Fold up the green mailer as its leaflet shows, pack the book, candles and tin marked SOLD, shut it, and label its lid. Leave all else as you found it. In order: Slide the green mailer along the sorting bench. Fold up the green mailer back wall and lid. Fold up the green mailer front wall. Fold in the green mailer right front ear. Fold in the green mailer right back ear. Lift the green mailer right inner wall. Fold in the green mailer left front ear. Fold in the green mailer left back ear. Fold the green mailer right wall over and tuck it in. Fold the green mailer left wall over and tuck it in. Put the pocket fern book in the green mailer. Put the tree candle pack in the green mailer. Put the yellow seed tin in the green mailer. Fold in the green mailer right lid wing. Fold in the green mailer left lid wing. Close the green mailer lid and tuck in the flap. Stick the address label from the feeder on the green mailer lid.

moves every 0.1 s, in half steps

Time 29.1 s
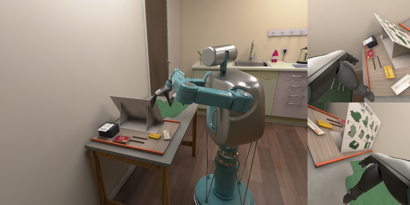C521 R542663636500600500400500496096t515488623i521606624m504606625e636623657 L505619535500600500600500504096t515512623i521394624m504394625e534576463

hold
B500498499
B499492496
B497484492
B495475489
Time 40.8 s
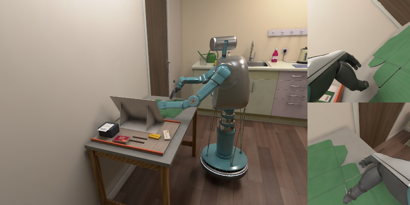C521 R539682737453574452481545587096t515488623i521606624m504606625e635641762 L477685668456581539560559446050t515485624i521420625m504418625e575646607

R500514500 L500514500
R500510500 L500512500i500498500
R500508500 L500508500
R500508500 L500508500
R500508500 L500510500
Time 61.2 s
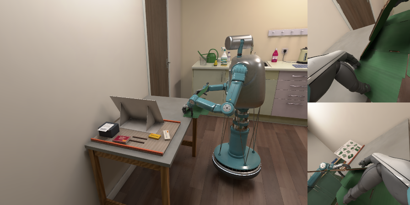C521 R614674720496511401400504505096t515488623i521604625m504606626e709658751 L570691645514598515559504419065t515494625i521413625m504414625e630652573

R484526495507520471500 Lm497489501
R483512498502514465500 Lt498498500m498489501
R486506499500510462500 Lm498488501
R486504499500508462500m497500500
R489506497499506473500
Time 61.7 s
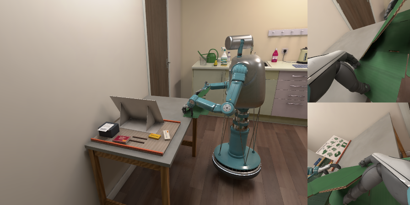C521 R611677720487516402406528517096t515487623i521604625m507606626e711655757 L570691645514598514559503419065t515493624i521413625m504413625e630652573

hold
Rm495501499
Rm494501499 Lm499491502
L496502500500500500500
Rm493502500
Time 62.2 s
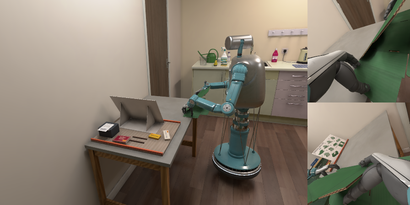C521 R610677720486517402408534519096t515487623i521604625m507605625e711655757 L570691645514598514559503419067t514492624i521413625m503408626e630652573

Rm493502500 Lt500501500m499495501
Rt500501501m492502500 Lt501501500m501506499
Rm492502500 Lm501509498
L500500500t502501500
Lt502501500m501506499
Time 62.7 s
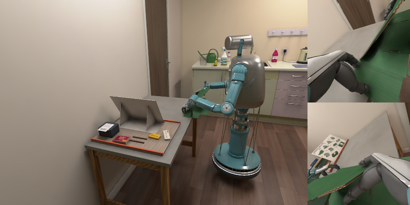C521 R610677720485517403408534520096t515487623i521604625m505606625e711655757 L569691645514598514559503419067t514493624i521413625m503410625e630652573

hold
Rm493502499 Lm500501500
R497508499t500505502i500497501m496498500 Lt500503500i500497500m500497500
R476502511501490502500t500510502i500491501m499492500 Lt500508500i500492500m500491500
R453496523502482512500t500513501i500489500m499488500 Lt500512500i500490500m500488500
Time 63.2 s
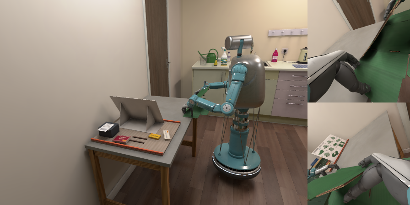C521 R609677720486517402408534519096t515490624i521603625m504604625e709655757 L570691645514598514559503419069t515495624i521411625m504411625e630652573

R441498529501482515500t500512500i500490499m500488500 Li500491500
R442502531502486512500t500509499i500491499m500503500
R451506535501492511500t500510500i500489500
R459506547500496509500t500506500i500494500m500507500
R480506568500500509500t500506500i500501500
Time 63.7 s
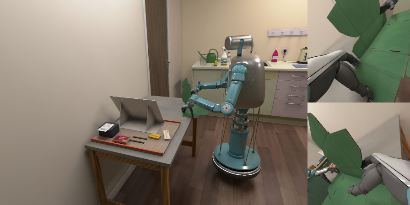C521 R595678730496517402402521507069t515509624i521584625m504601625e688654757 L569691645514598514559503419090t515506624i521400625m504401625e630652573

R501502586502506508500t500505500i500497500m500496500
R521496591503516505500t501516498i500489499m500492500 L500502500
R536492583506524506500t500501500i500496500m500496500 L500498500
R553494556509528509500m500493500 L503482501499500498500
R566494526509526513500m500490500 L505466502499502498500
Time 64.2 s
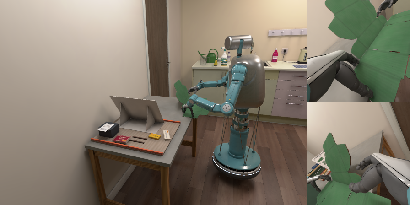C521 R598677750482520404403514521054t516518624i521579625m504595625e697652761 L569690645515598514559503419090t515506624i521400625m504401625e630651573

R578496490509522518500m500488500 L511464512497510504500
R585500463511518521500t500503500i500498500m499500500e619516454 L516470525499518510500
R583502455511514521500t501514499i500491500m500500499 L523482538499526514500
R576500459510512519500t500499500i500501500m500496500 L524490544498532517500
R549500473505508513500i500503500 L523494547496534518500
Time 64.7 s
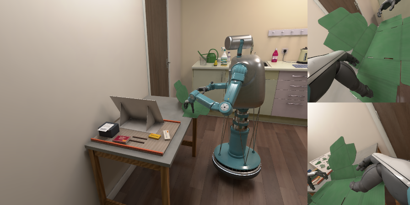C521 R621676744460525412408493540046t516520624i521576625m504586625e726656749 L574683652507599510543506410090t515506624i521400625m504401625e626650574

R525500487501504506500 L525494546497534520500
L525494546499532519500
L525494546498532517500
L525492546496532518500
L525494546497532520500
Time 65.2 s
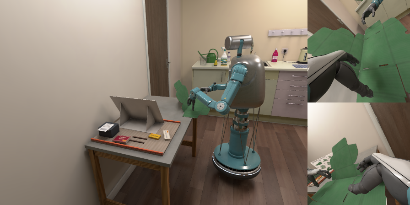C521 R624676743458524413409490541054t515513624i521581625m504582625e730656746 L580681665492599506512507401090t515506624i521400625m504401625e622651580

L525494543499534519500
L525494543498534517500
L525494543498532517500
L525496543498532517500
L524496544498532517500
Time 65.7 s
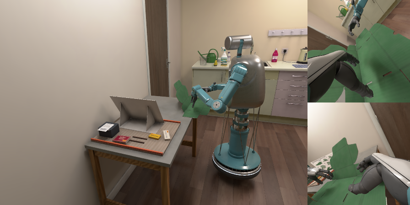C521 R624676743458524413409490541054t515513624i521581625m504582625e730656746 L586679677478597509481504402090t515506624i521400625m504401625e618651587

L519500549498530517500
L517508561499520510500
L513514570
L508512553
L504506525e507508526
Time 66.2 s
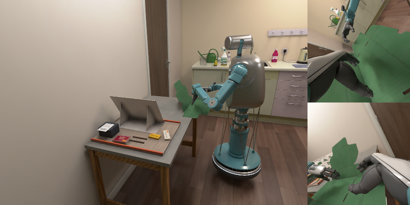C521 R624676743458524413409490541054t515513624i521581625m504582625e730656746 L589681692472595511466501406090t515506624i521400625m504401625e615652600

L501502506
hold
hold
hold
hold
Re508486528
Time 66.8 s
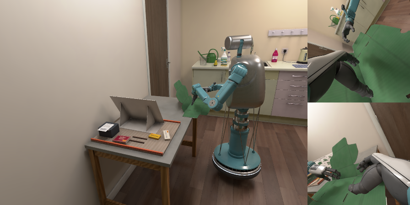C521 R624676743458524413409490541054t515513624i521581625m504582625e730656746 L589682693472595511466501406090t515506624i521400625m504401625e616652601

Re514470551
Re512462560
Re507462555
Re502464551
Re499466548
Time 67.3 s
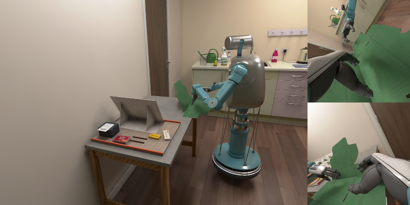C521 R624676743458524413409490541054t515513624i521581625m504582625e732647760 L589682693472595511466501406090t515506624i521400625m504401625e616652601

Re494468544
Re495474532
hold
hold
hold
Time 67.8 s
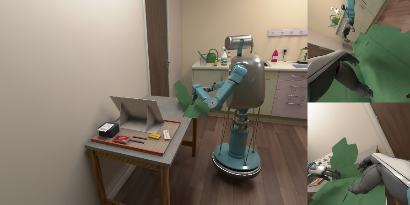C521 R624676743458524413409490541054t515513624i521581625m504582625e731642767 L589682693472595511466501406090t515506624i521400625m504401625e616652601

R516506483508504514500 L504526500501504502500
R533512469512510527500e542552405 L509550500501508502500
R542514464514514531500e545560372 L508546498500506500500
R542514464514516531500e533550367 L504530498
R542514464514514531500e520536380 L500522500
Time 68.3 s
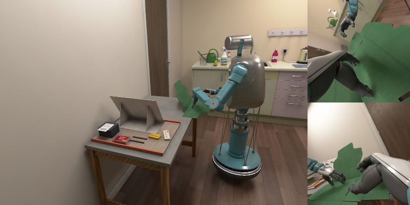C521 R632679735443522421420464548054t515513624i521581625m504582625e739653743 L591691693472595512463501407090t515506624i521400625m504401625e618654600

R542516464514514531500e510524397 L500522500
R539516463514514534500e502516410 L500522500
R537516464514512534500 L502528499
R536516465514512531500e495508439 L499528498i501500500
R534518466514514531500e492508447 Lt501498500
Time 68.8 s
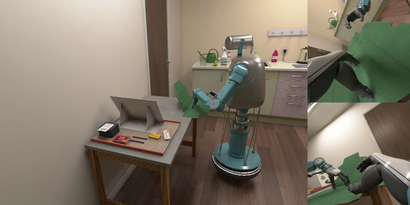C521 R643683726428512431441436550054t515513624i521581625m504582625e740657720 L591692693472595514463503407092t514508624i520402625m504401625e619654600

R530522463514514531500 Lt502497501
R521528459513516529500 Lt502496501i502498500
R507538453511520526500 Li503498500
R492544447510522522500e447518465 Lt502495501
R467532452506516515500e454516486 Li503498500
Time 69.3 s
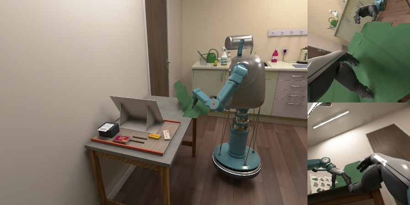C521 R645691714416499446468420551054t515513624i521581625m504582625e731660707 L591692693471595514463503407091t514508624i520401626m504401625e619654600

R448512462e466512500 Lt503495501i503498500
R445490473500496496500e487504500 Lt503494501
R452474483497490490500e506496499
R463464495495482482500
R471456504494476476500 Lt503494502i503498500
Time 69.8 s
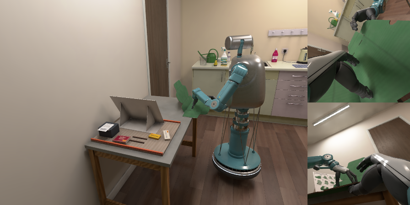C521 R634687708421505439458424549058t514508624i521581625m504582625e729661708 L591692693471595514463503407091t515507624i521401626m504401625e619654600

R471452509495476473500 Li503498499
R461454512495476473500t503506500 Lt503493502
R450460518495480473500t504509500
R439466521497484474500t504511500e489502585
R430480526497488474500t504513500e470504591 Lt503492501
